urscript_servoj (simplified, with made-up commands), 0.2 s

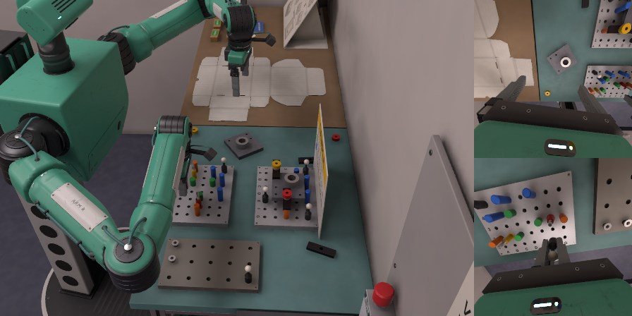R joints 82 31 -81 130 -93 98 -91, 389 -71 950, 1 0 -100, 18 -98 0, 16. L joints 102 60 -81 120 105 -104 62, 471 283 1089, 0 0 -100, 0 -100 0, 110. Torso joints 598. Camera 790 -939 1886, -20 72 -66, 97 24 -3
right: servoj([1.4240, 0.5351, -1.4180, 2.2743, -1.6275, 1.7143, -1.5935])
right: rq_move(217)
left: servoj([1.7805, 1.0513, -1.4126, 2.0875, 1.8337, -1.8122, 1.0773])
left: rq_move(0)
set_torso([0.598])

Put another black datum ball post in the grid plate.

right: servoj([1.3823, 0.4660, -1.4648, 2.2943, -1.6894, 1.6955, -1.5066])
right: rq_move(254)
